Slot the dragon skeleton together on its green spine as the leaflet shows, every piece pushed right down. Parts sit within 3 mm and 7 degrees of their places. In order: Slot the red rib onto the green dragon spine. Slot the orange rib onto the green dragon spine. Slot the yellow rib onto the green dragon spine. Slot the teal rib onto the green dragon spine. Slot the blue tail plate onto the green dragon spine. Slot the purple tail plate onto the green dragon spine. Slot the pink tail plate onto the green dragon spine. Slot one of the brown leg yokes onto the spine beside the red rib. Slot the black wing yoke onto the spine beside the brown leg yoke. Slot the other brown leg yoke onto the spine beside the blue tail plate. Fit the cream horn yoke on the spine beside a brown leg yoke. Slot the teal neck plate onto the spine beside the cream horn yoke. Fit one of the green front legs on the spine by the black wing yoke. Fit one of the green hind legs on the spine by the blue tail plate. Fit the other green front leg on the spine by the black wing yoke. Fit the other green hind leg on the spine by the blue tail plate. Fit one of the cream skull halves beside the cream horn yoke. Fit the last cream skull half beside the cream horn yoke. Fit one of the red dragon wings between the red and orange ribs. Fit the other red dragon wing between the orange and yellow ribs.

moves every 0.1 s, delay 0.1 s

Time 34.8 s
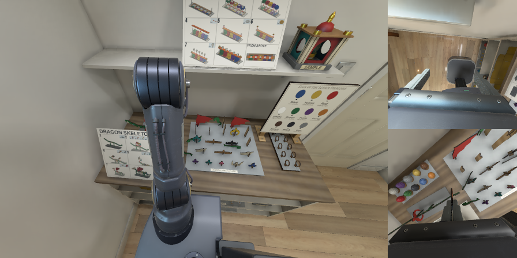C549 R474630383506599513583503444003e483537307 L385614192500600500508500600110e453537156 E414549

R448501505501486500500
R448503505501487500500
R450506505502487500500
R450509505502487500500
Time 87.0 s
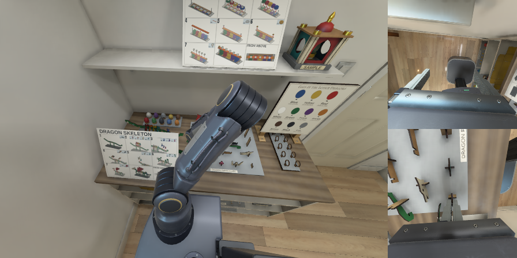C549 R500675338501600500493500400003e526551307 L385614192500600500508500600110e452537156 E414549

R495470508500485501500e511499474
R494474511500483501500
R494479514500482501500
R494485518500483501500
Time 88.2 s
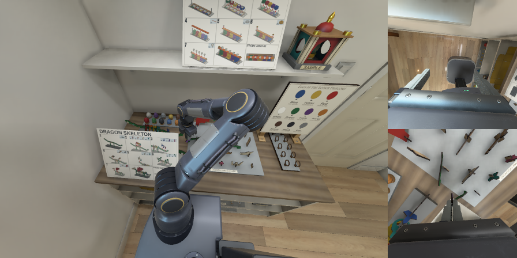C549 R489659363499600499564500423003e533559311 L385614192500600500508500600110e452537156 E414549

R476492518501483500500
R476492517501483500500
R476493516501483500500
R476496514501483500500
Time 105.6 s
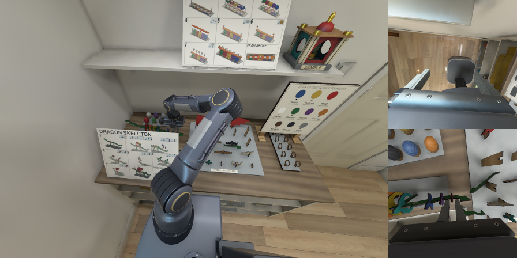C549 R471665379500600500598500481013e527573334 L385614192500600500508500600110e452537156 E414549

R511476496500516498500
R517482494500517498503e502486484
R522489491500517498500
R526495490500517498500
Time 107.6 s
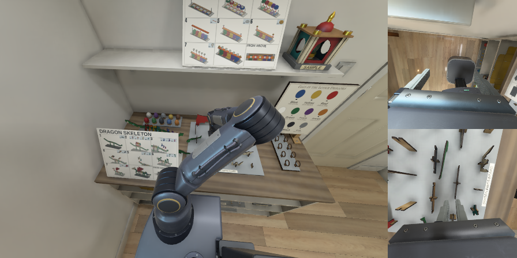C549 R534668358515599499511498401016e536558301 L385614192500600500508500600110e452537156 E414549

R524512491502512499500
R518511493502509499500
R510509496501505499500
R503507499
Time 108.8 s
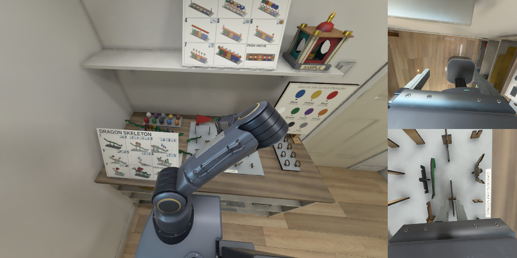C549 R546676354517599499491501400016e540561300 L385614192500600500508500600110e452537156 E414549

hold
R500499500
hold
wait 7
R500510499500500499500
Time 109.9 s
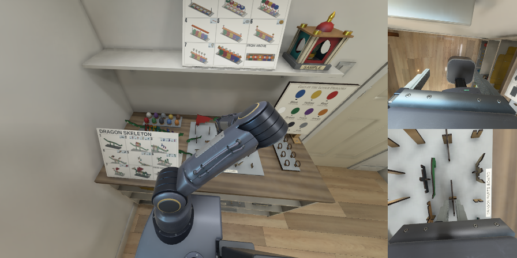C549 R546676354517599499491501400016e540561301 L385614192500600500508500600110e452537156 E414549

R500518499
R500515499
R500507500
hold
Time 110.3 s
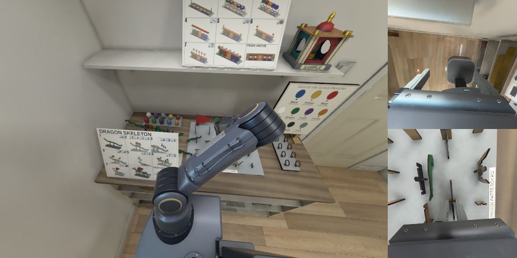C549 R546681354518598499491500400016e541564303 L385614192500600500508500600110e452537156 E414549

R500500499
R500499499499500500484
hold
R500500500
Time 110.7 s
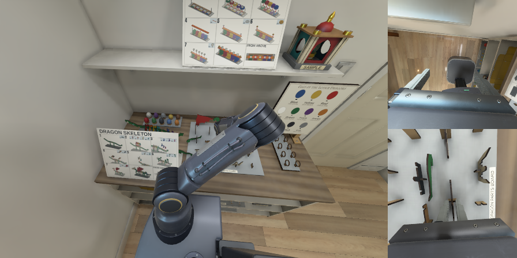C549 R546682354518598498491500400016e542565304 L385614192500600500508500600110e452537156 E414549

hold
hold
hold
hold
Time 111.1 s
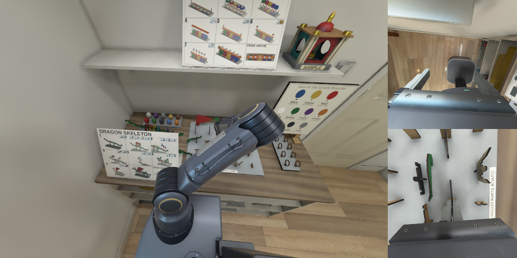C549 R546682354518598498491500400003e542565304 L385614192500600500508500600110e452537156 E414549

hold
R500486500
R499473500
R492465500500496500500
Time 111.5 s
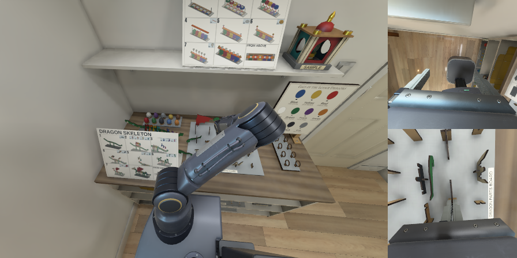C549 R546678354518598498491500400003e541564303 L385614192500600500508500600110e452537156 E414549

R482461501498491501500
R470464504498487502500
R460472509498486503500
R453479511498485503500
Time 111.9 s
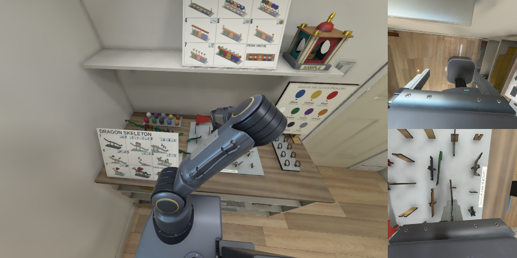C549 R536663356516599499506498400003e534555298 L385614192500600500508500600110e452537156 E414549

R451485512499485502500
R450487513500484502500
R449488514500484503500
R450489514500485503500
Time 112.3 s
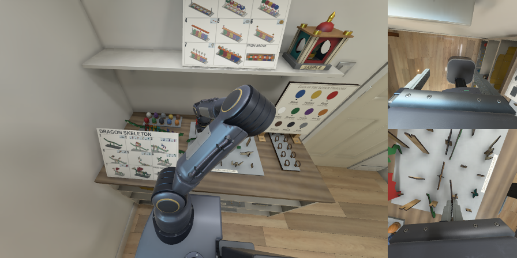C549 R517657361514599500526497404003e528551301 L385614192500600500508500600110e452537156 E414549

R450490514500486502500
R450491514501485502500
R451491513501485502500
R450490513501485502500
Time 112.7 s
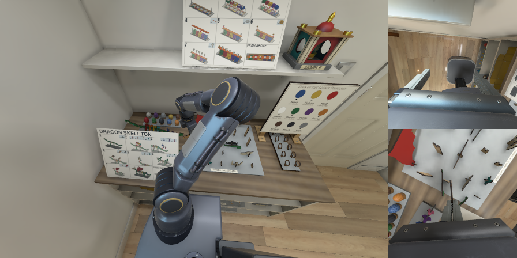C549 R492652368510599504550498413003e523551310 L385614192500600500508500600110e453537156 E414549

R450491514501485501500
R450491514501485501500
R449491514501485502500
R449491514501485501500
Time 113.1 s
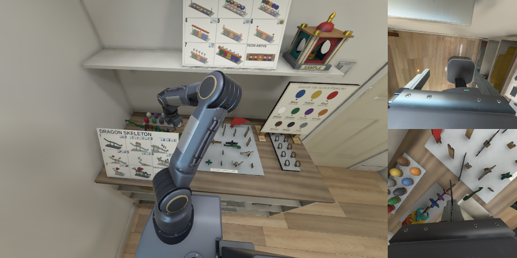C549 R470648374507600507568500427003e516552320 L385614192500600500508500600110e453537156 E414549

R449492514502485501500
R449492514502485501500
R449493513502485501500
R450494513502485501500
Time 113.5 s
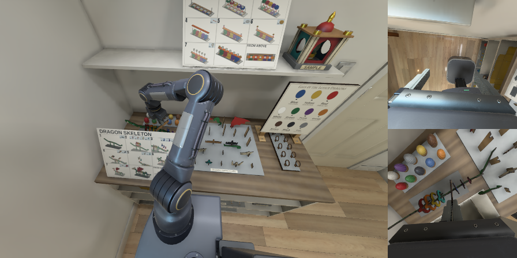C549 R448645381504599510583502444003e507557332 L385614192500600500508500600110e453537156 E414549

R449496513502485500500
R450498513503486499500
R449500512503486499500
R453505510503487499500
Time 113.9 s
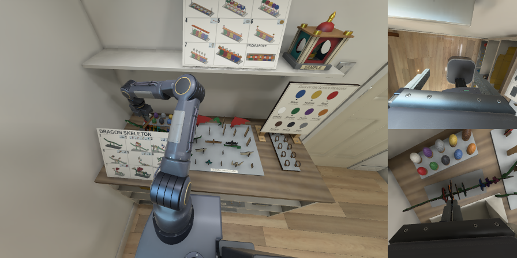C549 R426644387503599513593502464003e495567345 L385614192500600500508500600110e453537156 E414549

R457509509502488499500
R468512506502491498500
R478514503502493498500
R489512501
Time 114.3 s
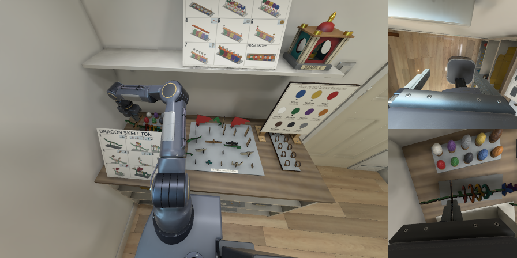C549 R409649391503599516598500479003e481577353 L386614192500600500508500600110e453537156 E414549

R497508500501499500500
R501504499
hold
R501499499
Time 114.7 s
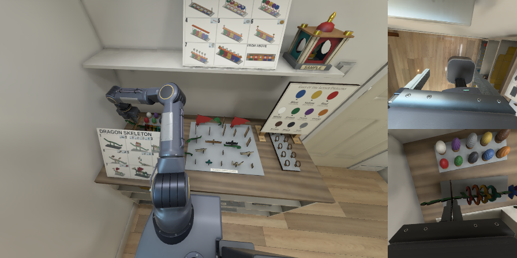C549 R407652391504598518598500481003e478580355 L386614192500600500508500600110e453537156 E414549

hold
hold
hold
hold
R502498498
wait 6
R501501500
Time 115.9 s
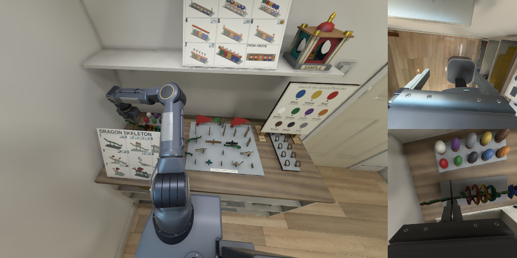C549 R407652391504598518598500481003e478580355 L386614192500600500508500600110e453537156 E414549

R501503500
R501505499
R501506499
R501507499
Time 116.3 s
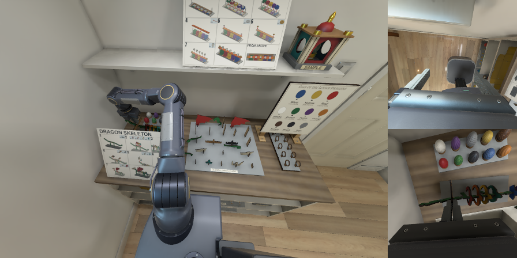C549 R407654391504598517598500481003e478581355 L386614192500600500508500600110e453537156 E414549

R501508499
R501508499
R501507499
R501506499
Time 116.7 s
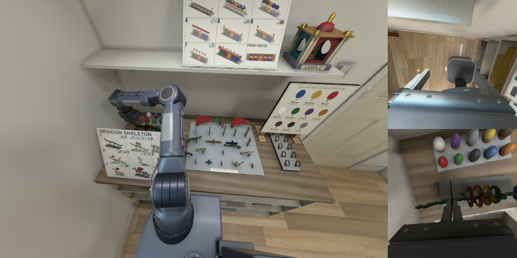C549 R407658391504598518598500481003e478582356 L386614192500600500508500600110e453537156 E414549

R501504499
hold
R501501499
R501501499499500500500
hold
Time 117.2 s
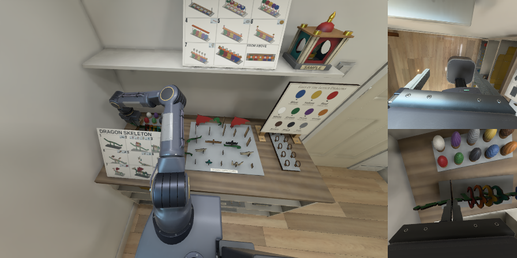C549 R407659391503598518598500481003e478583357 L386614192500600500508500600110e453537156 E414549

hold
R501501499500500500510
R501500499
hold
hold
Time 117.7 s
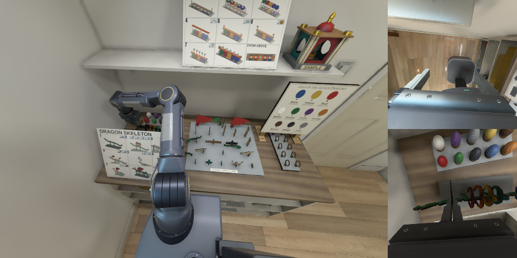C549 R407659391504598517598500481004e478583357 L385614192500600500508500600110e453537156 E414549

hold
hold
hold
hold
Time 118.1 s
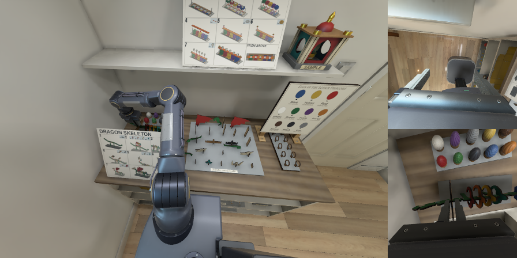C549 R408659391504598517598499481012e477583357 L385614192500600500508500600110e453537156 E414549

R499489499
R501478499500501501500
R514472498500506502500
R528473497499512502500
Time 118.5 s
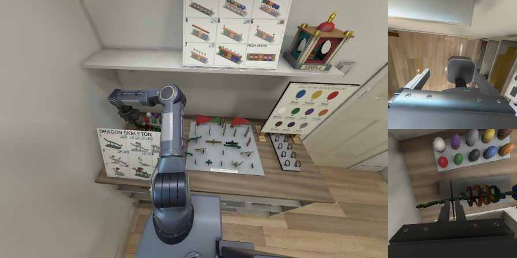C549 R408655391504598517598500481013e478581356 L386614192500600500508500600110e453537156 E414549

R541482495498515502500
R548491495498516502503
R552497494498515502500e535477480
R553501493498514502500
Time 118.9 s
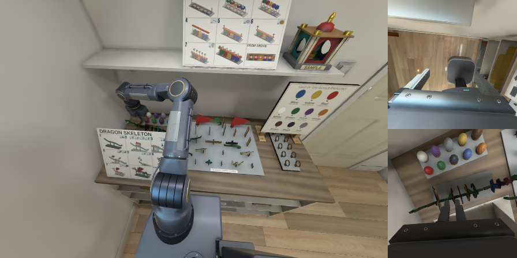C549 R424647390504599514592502461013e491572350 L386614192500600500508500600110e453537156 E414549

R553503493498513502500
R554505493499514502500
R552506493499514502500
R554506492499514502500
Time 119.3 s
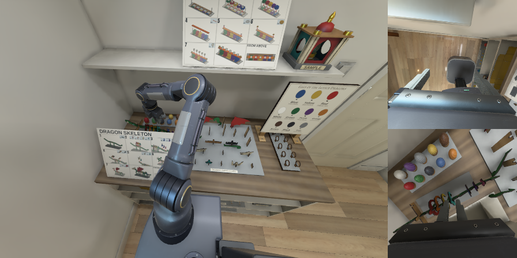C549 R443649387503599512583504445016e505563339 L385614192500600500508500600110e453537156 E414549

R553506492499513503500
R552507492499513503500
R552509492499514503500
R551509493500514502500
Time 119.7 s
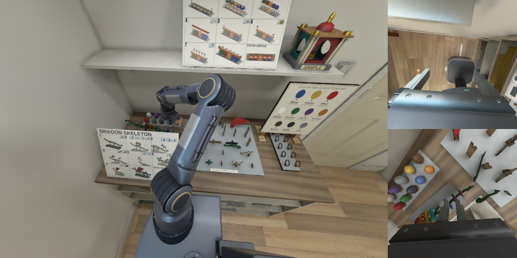C549 R466652384501600510570506429016e517559328 L385614192500600500508500600110e453537156 E414549

R552509492499513502500
R551508492499513503500
R552509493499514502500
R552509493499513502500
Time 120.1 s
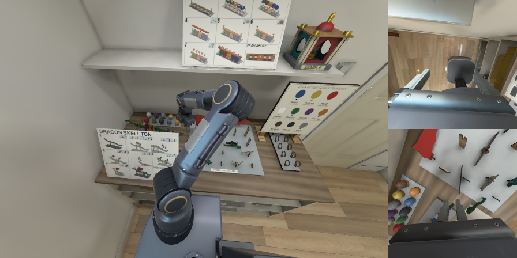C549 R491656380499600509551508414016e527558318 L385614192500600500508500600110e452537156 E414549

R551509493499513502500
R551509492498513502500
R551509493498513501500
R551510494498513501500
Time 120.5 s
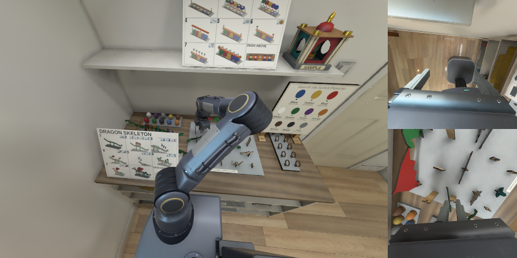C549 R513661377497600507532508406016e536562310 L385614192500600500508500600110e452537156 E414549

R550511494498512501500
R552512493498512500500e513512492
R550512494498512500500
R550513494498512499500
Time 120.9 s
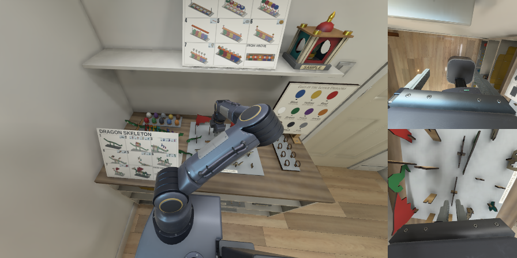C549 R536666375496600504514505401016e543567305 L385614192500600500508500600110e452537156 E414549

R548515495498511499500
R542515497498510499500
R534514497498508498500
R526512498498506498500
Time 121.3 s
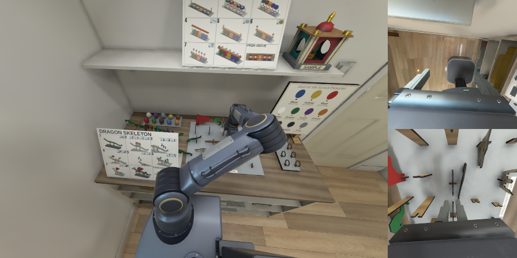C549 R556672373497600502497502400016e549575304 L385614192500600500508500600110e452537156 E414549

R514510499
R505508499
R500504500
hold
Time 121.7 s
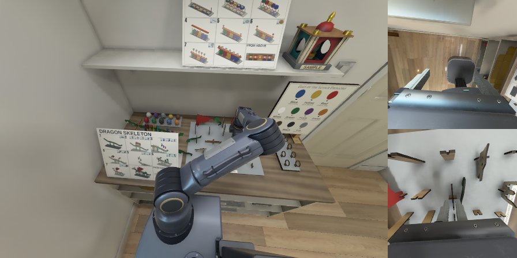C549 R564677372499600500492500400016e551580305 L385614192500600500508500600110e452537156 E414549

hold
R499499499
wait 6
R499500500
hold
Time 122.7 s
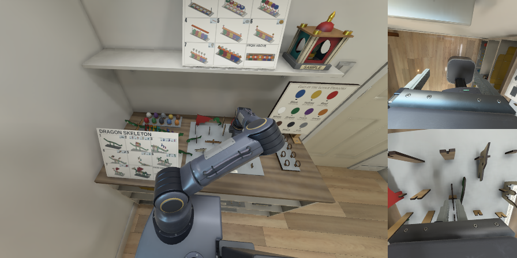C549 R564677372499600500492500400016e551580306 L385614192500600500508500600110e452537156 E414549

hold
hold
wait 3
R500508499500500499500
R501515498
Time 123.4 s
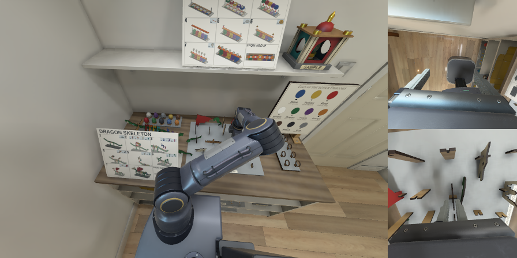C549 R564678372499600500492500400016e551580306 L385614192500600500508500600110e452537156 E414549

R501513498500501499500
R501507498
hold
hold
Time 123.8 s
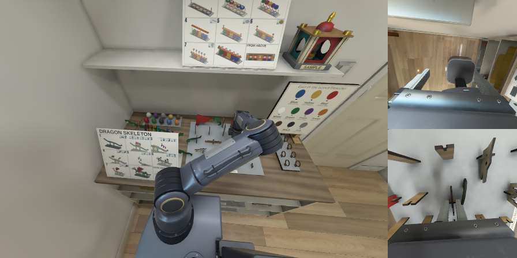C549 R564683372500600500491500400016e552582307 L385614192500600500508500600110e452537156 E414549

R499499500500499500484
hold
hold
hold
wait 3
